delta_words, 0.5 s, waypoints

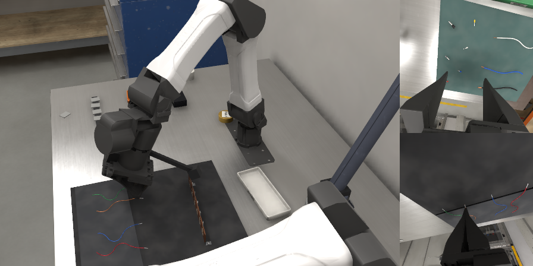R -133 662 632, -39 92 -4, 12 1 -99, 0. L -22 592 198, 7 100 5, 28 3 -96, 75. Camera 697, 0 61 79, 100 0 0

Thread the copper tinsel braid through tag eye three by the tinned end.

R right 61 up 18 away 5 tipaway 2 ccw 4 tipright 14
